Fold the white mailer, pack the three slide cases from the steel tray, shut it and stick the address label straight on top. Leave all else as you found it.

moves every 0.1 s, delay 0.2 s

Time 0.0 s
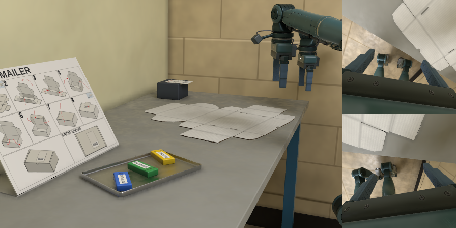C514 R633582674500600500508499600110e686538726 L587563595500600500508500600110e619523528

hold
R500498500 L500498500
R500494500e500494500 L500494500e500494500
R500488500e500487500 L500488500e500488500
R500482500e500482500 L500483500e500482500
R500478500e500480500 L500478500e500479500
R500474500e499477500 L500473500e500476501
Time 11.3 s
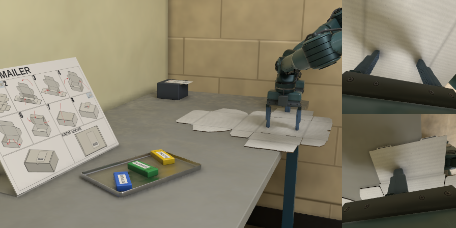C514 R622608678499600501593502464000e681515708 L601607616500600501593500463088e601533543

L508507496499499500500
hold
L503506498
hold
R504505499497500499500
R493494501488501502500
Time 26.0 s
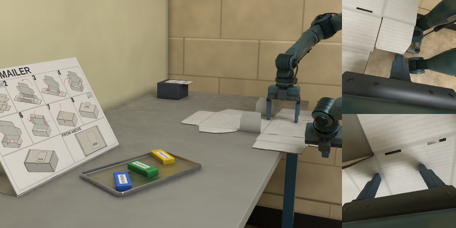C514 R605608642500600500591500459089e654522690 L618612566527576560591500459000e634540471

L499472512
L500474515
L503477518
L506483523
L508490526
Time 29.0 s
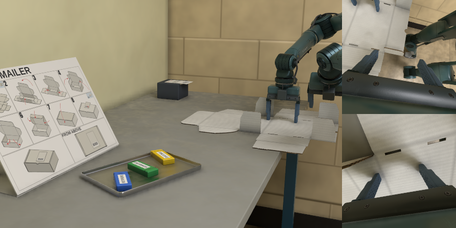C514 R605608642500600500591500459090e654522690 L621577573526575560591501459096e629532468

L505491513507502499500e497500502
L508485520511503498500e495499503
L510478525515504498500e494500504
L513472531519505498500e494502505
L513465534523504498500e492502507
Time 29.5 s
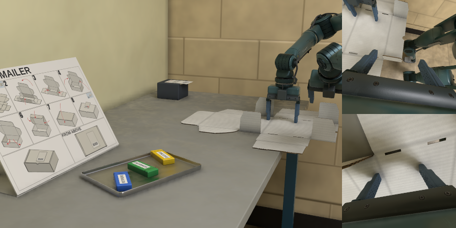C514 R605608642500600500591500459090e654522690 L624571581531565570589505455096e627532470

L512459536525502497500e491501507
L509455535526499497500e490501508
L504452534527497497500e489501510
L499452531526494497500e488500511
L493456528523489497500e487498512
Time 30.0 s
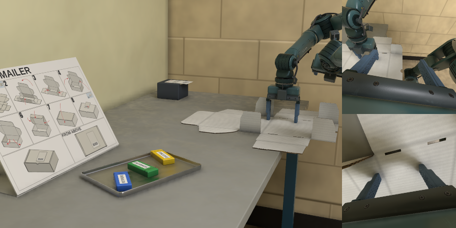C514 R605608642500600500591500459090e654522690 L631551597535531588589519458096e622533475

L487463525518486496500e486498512
L480472523512483496500e486499513
L477484520506481497500e485497514
L476498516500480498500e485495514
L476515511491480499500e485494514
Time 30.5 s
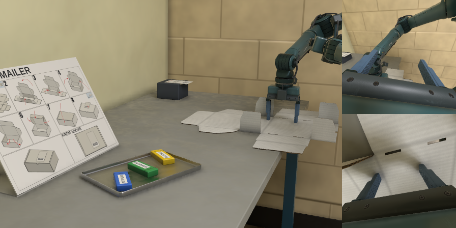C514 R605608642500600500591500459090e654522690 L625531611513498599596524487096e614531482

L479526506485482500500e486493514
L484538500478485502500e486491514
L490546494473489503500e486489514
L496551486469493504500e486488513
L501552478467496504500e487488513
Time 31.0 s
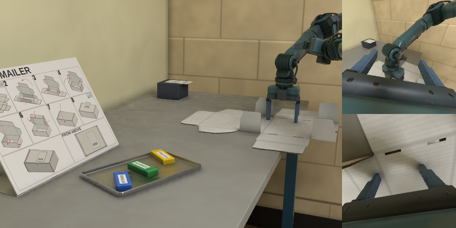C514 R605608642500600500591500459090e654522690 L616543614482523596596526512096e607527489

L505550471466500505500e489489512
L507546467466503505500e489489512
L508539464468505504500e490488510
L509532464470506503500e491490511
L508525466474507502500e494492510
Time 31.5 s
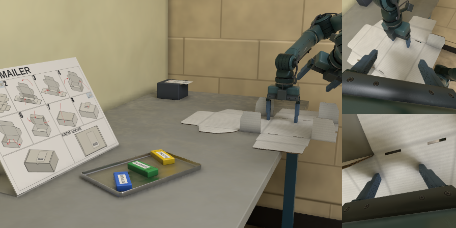C514 R605608642500600500591500459090e654522690 L618569600475570567592539493096e601521495

L507519470478507501500
L505514475483505501500
L503509482488504500500
L501505490493502500500
hold
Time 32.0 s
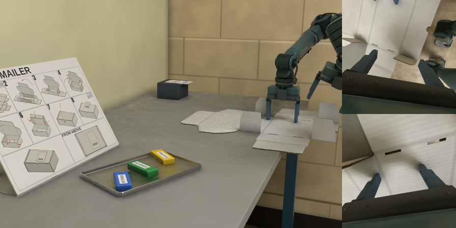C514 R605608642500600500591500459090e654522690 L622580583477590537588535468096e599518498

hold
hold
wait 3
L499501502
hold
hold
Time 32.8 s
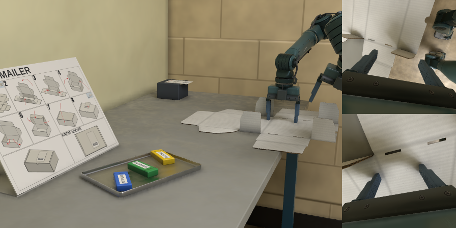C514 R605608642500600500591500459090e654522690 L622580582477592533587534465096e598517498

hold
L505509514496499505500
L511518527493498510500
L512524526493498510500
L507527514494498508500
L503531505495498507500
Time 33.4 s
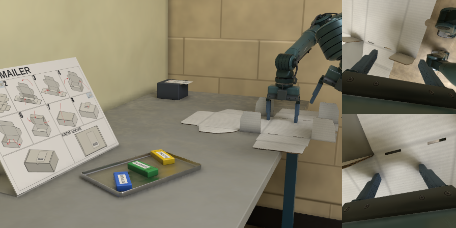C514 R605608642500600500591500459090e654522690 L626585589468591527585540465096e597527518

L500532502496498506500
L496532502497499504500e507514511
L492531503498500503500e505509507
L489531505499500501500e504508503
L487526505e503506500
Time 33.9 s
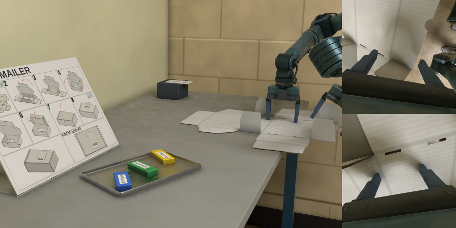C514 R605608642500600500591500459090e654522690 L626601591457588520581547464096e600536526

L489504505500500498500e498496499
L493483503498500495500
L494477503496500491500
L492482503494500487497
L490486504494500484500
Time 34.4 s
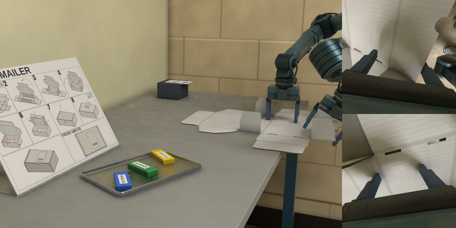C514 R605608642500600500591500459090e654522690 L622604593461591517583542463097e599533526

L488488506494500483494
L488489506493499483500
L486490507494499485489
L483490509495499488500
L478491510497498492517
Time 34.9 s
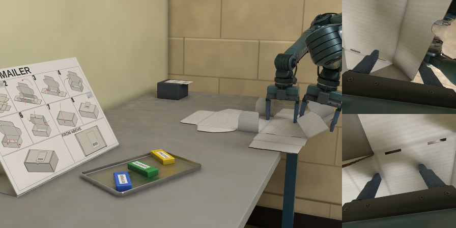C514 R605608642500600500591500458089e653522690 L618598595489599504591511459087e595525525

L478495511499493496500
L482500512500487499500
L490507512500478500500e502506509
L497513512500470500500e504511510
L501516511500466500500e506515509
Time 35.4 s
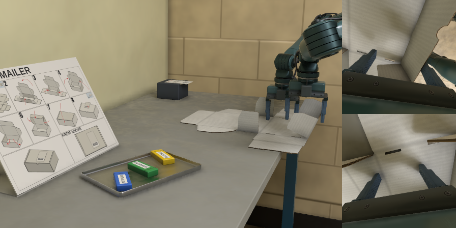C514 R605608642500600500591500458089e653522690 L610595600500600500596500471101e595524528

L501515510500467500500e507516508
L500510507500479501500e505511505
L499504503500491501500e501502502
Le500500501
hold
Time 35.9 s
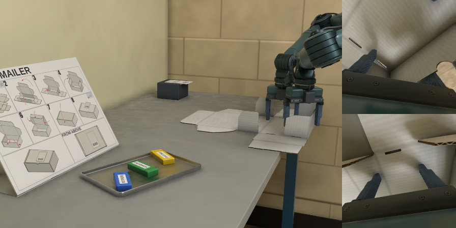C514 R605608642500600500591500458089e654523690 L611601604500600500598500518100e598530532

hold
L495508502500501500500
L492516502500502499500
L493523501
R501509501500499500516 L496523500
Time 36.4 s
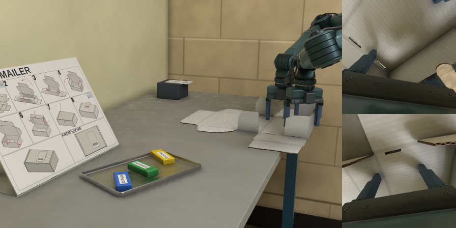C514 R605608642500600500591500458089e654523690 L610603604500600500598500518101e598531532

R490493507 L497516500
R478476514500500500500
R464472526500501501500
R465484534
R484496540
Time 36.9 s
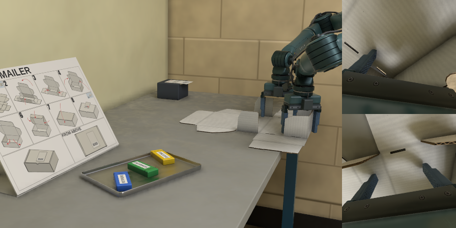C514 R598602646500600500591500458105e652519691 L609607605497600500598503517100e599533533

R505500538e516492517
R517501522
R519499503
R518495494
R519492492499500498497
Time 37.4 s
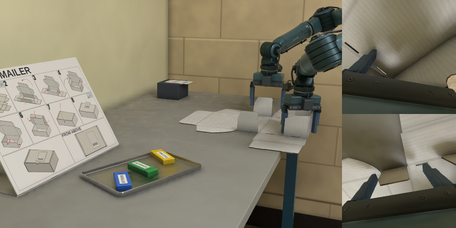C514 R597599662499600500590501457107e658515697 L609607605496600500598504517100e599533533

R520490491
R519489491499500496486
R520488491497500492500
R521489490496499490486
R523493489496499490500
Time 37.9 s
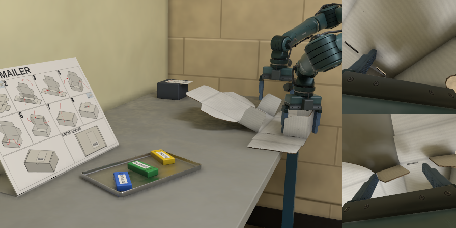C514 R604591659498600500590502457096e663512701 L610607605496600500599504515101e599532533

R524498489497500492493
R523503489498500494500
R522506489499500496495
R521509490500500499500
R518511491501500501500
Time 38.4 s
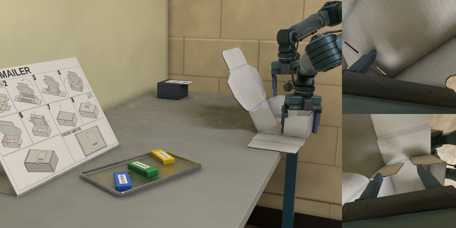C514 R614587654507600496590492457077e666511703 L610607605496600500599504515101e599532533

R514513493502500504500
R510513495503500505500
R506510498502500503500
R504509499
R504509499500500499500
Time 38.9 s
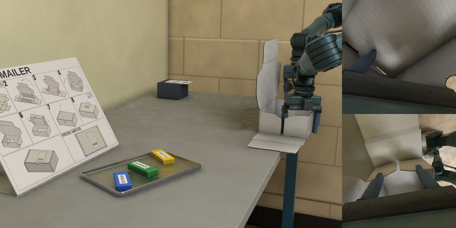C514 R621590650499600500590501457075e669512704 L609607605496600500599504515101e599532533

hold
R503509499
L498508500500498495503
L499486500
L500459500
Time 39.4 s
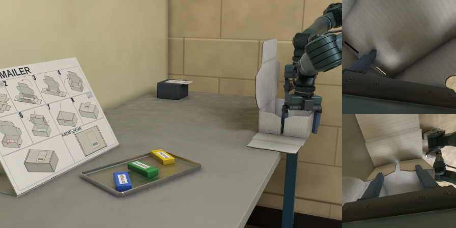C514 R621590650499600500590501457075e669512704 L609607605496600499599504516104e599532533

L502440501e487471492
L500440496501499497500e488469489
L490457478504495496500
L480477459508489495487
L476493449511484493500
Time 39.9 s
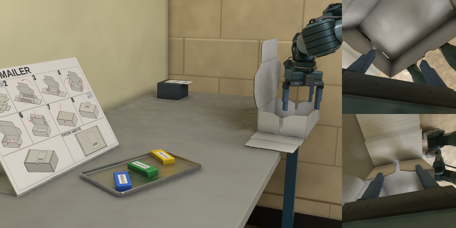C514 R621590650499600499590501457075e669512704 L608583601501600502598499520104e594521526

L477501449514480492463
L480509451518475490500
L481515453521472489460
L481517454522470488463
L481517454522470488460
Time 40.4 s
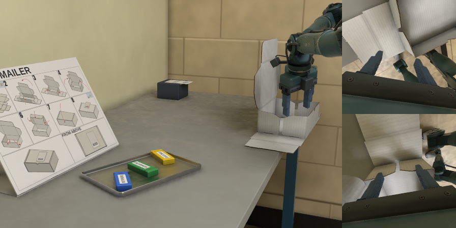C514 R621590650499600500590501457075e669512704 L596584575510594533581473552065e607521484

L480517454522470489460
L479519456521470489460
L482526463516476492462
L486535473510485495500
L492545485505493497500e500520507
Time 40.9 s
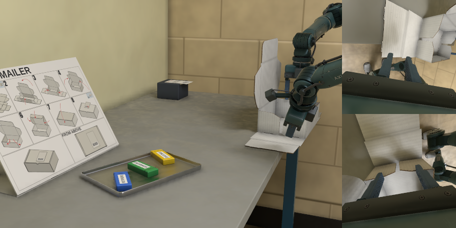C514 R621590650499600500590501457075e669512704 L586594552500573568539437567020e628518463

L496549493
L499532497
L500512500
hold
hold
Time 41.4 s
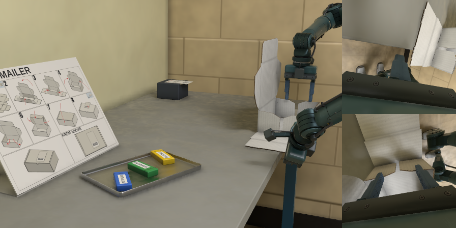C514 R621590650499600499590501457075e669512704 L583612547497570572533433566000e628527467

hold
hold
L500500500
hold
L500500500
L500500500
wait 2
L506504512500501500500
L511506522500502500500
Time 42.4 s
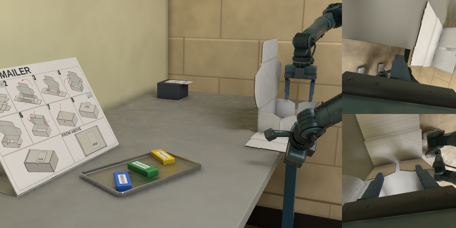C514 R621590650499600499590501457075e669512704 L584611547497570572533433567000e628527467

L509494519499502500500
L504478510498501501500
L503468509496502499500
L506465516495504496516
L508466522494506494500
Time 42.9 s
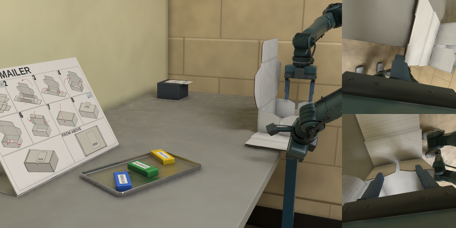C514 R621590650499600500590501457075e669512704 L587607554498571570535435567000e626523466

L509469525493508493540e482490510
L510472528492509493540
L511474530491508492500
L515479535492508491500
L515483535494507492500
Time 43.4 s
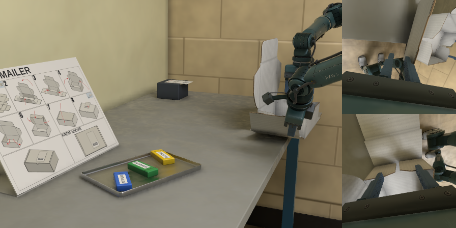C514 R621590650499600500590501457075e669512704 L592590565514579559537440571034e617518472

L516489535497504495500
L516495534499502498500
L515503532499501499500
L514510530e487508523
L512514526497500501500
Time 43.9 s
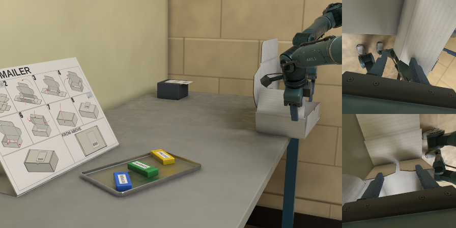C514 R621590650499600500590501457075e669512704 L600583582526582551538443572052e607522485

L510515521494500503500
L507515516489500505500
L504516510485500507500
L502516505483500508500
L500516502483500508500
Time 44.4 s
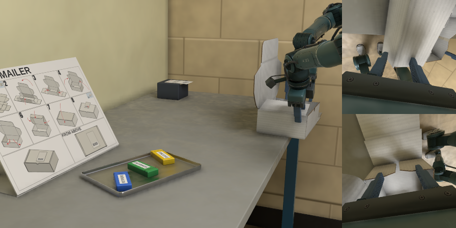C514 R621590650499600500590501457075e669512704 L606590593522589541541454579052e601524499

L500517501483500508500
L499519499483500509492
L497523495482500509500
L495523492483500508466e496502529
L495514491490500505500e497498515
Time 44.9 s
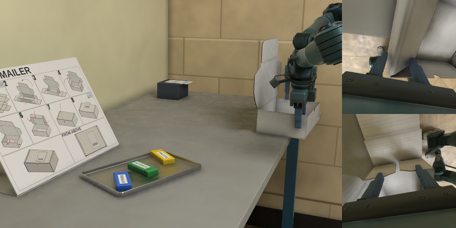C514 R621590650499600500590501457075e669512704 L606598593506599512546486588047e596526516

L495503491e499497500
L495501491
L496501494498499500490
L498501496498499500490
L498504496498499500490
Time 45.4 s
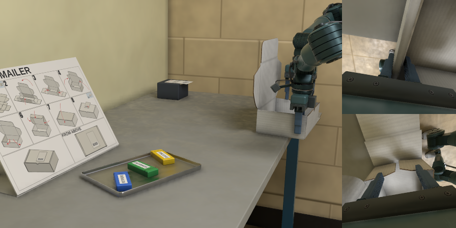C514 R621590650499600499590501457075e669512704 L604602591500600502547498588023e596525518

L499509497498500500490
L499512497498500500490
L499512497498499500490
L499512497498499499500
hold
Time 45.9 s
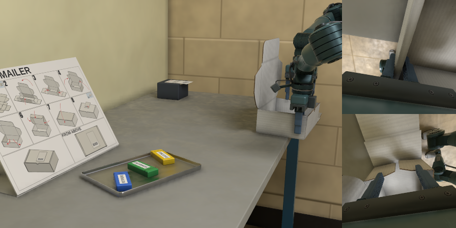C514 R622590650499600500590501457075e669512704 L604603590499600502547499588018e596525518

L499511498
hold
hold
L499503499
L499498499
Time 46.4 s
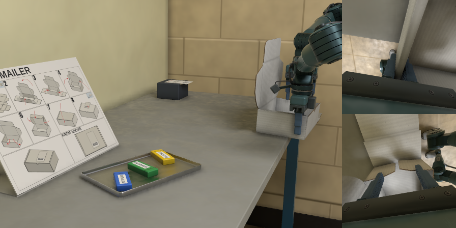C514 R622590650499600500590501457075e669512704 L604603590500600501546499589016e596525518

L499495499
L500494500499500500493
L500496500500500500494
L500499501500500500495
L499499501501500500495
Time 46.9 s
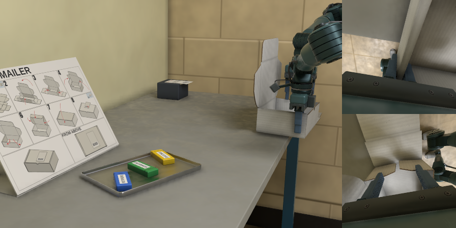C514 R622590650499600500591501458075e669512704 L604602590500600500546500589010e596525518

L499499501501500500495
hold
hold
L500505501
L500510501
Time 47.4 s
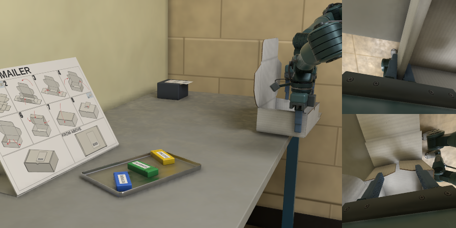C514 R622590650499600500591501458075e669512704 L604602589500600499547501589010e596524519

L500509501
hold
hold
L499501501500500500500
hold
hold
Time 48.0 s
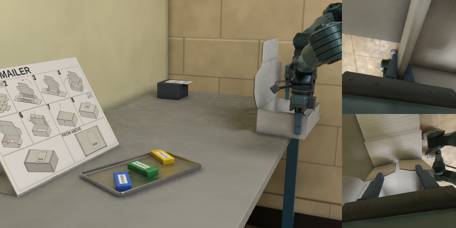C514 R622590650499600500591501458075e669512704 L604603589499600500547501589009e596525518

hold
L500500500500500500500
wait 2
L499501501
hold
L499501501500500500515
hold
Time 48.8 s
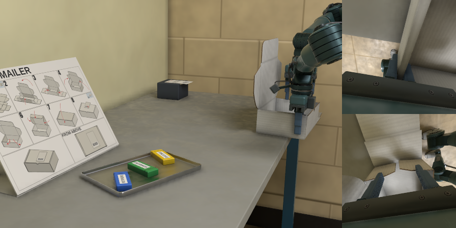C514 R621590650499600499590501457075e669512704 L604603589500600500547500588009e596525518

hold
L500500500
L498491501500499500500
L495475504
L489464507
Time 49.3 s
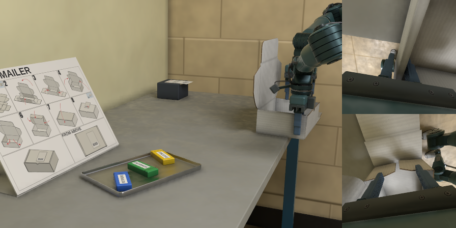C514 R621590650499600499590501457075e669512704 L603602589500600500546500589024e596525518

L484462509
L481467510500500500496
L480476511499500500500
L482487509498500501490
L487496507496500501500
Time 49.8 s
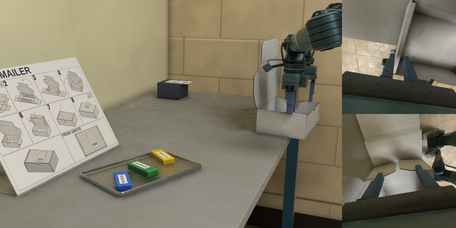C514 R621590650499600499590501457075e669512704 L595584595499600499546501589016e593517520

L491501505495500502489
L492503505496500502500e498495515
L493506504497500502500e499498511
L497511502e501504505
L500515500e502507503
